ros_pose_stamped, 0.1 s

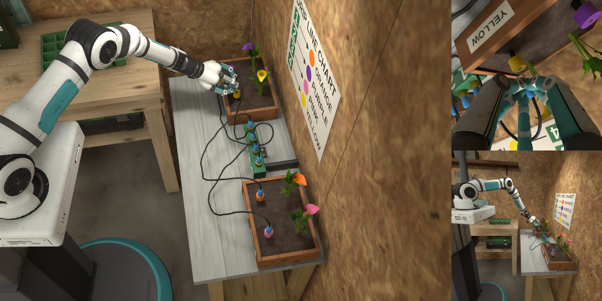R 579 565 144, 75 12 -65, 64 10 76, 13, tips 0 -11 145, 9 -3 144, 13 9 147, -14 9 147, -10 -3 144. Base. Camera 573 -483 1342, -1 54 -84, 100 0 -2
pose: {position: {x: 0.5786, y: 0.5646, z: 0.1435}, orientation: {x: 0.589, y: 0.691, z: 0.319, w: 0.272}}
gripper: {position: 0.0131}
thumb: {thumb_x: 0.0000, thumb_y: -0.0112, thumb_z: 0.1455}
index: {index_x: 0.0094, index_y: -0.0029, index_z: 0.1444}
middle: {middle_x: 0.0131, middle_y: 0.0094, middle_z: 0.1470}
ring: {ring_x: -0.0137, ring_y: 0.0091, ring_z: 0.1468}
little: {little_x: -0.0095, little_y: -0.0030, little_z: 0.1442}
base: {forward: 0.0000, left: 0.0000, turn_left: 0.000}

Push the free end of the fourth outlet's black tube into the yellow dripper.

pose: {position: {x: 0.5780, y: 0.5661, z: 0.1370}, orientation: {x: 0.588, y: 0.704, z: 0.288, w: 0.274}}
gripper: {position: 0.0000}
thumb: {thumb_x: 0.0000, thumb_y: -0.0075, thumb_z: 0.1436}
index: {index_x: 0.0065, index_y: -0.0021, index_z: 0.1429}
middle: {middle_x: 0.0031, middle_y: 0.0043, middle_z: 0.1419}
ring: {ring_x: -0.0036, ring_y: 0.0050, ring_z: 0.1425}
little: {little_x: -0.0065, little_y: -0.0023, little_z: 0.1431}
base: {forward: 0.0000, left: -0.0001, turn_left: 0.000}
